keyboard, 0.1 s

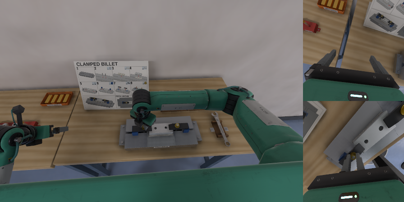R -38 589 297, 0 100 0, 85 1 -52, 17. L -452 540 250, -7 86 51, 99 0 13, 110. Base. Head -4 52. Camera 1543, 0 79 61, 100 0 0

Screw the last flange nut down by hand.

R> z10
